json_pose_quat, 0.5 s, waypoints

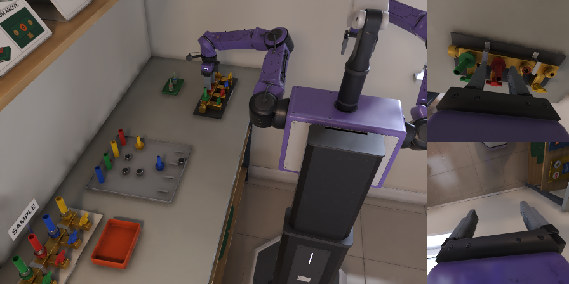R 545 -59 291, 0 0 -100, 0 100 0, 94. L 458 544 95, 0 0 -100, 100 -1 0, 47. Base. Camera -910 156 1046, 71 19 -68, 26 -97 -1
{"right": {"position": [0.545, -0.059, 0.291], "rotation": [0.000, -0.001, -1.000, 0.000], "gripper": 0.094}, "left": {"position": [0.458, 0.544, 0.095], "rotation": [0.003, 0.710, 0.704, 0.000], "gripper": 0.047}, "base": [0.000, 0.000, 0.000]}

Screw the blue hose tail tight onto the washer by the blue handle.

{"right": {"position": [0.544, -0.059, 0.291]}, "left": {"position": [0.371, 0.557, 0.173], "rotation": [-0.001, 0.598, 0.802, 0.000]}, "base": [0.001, 0.000, -0.001]}
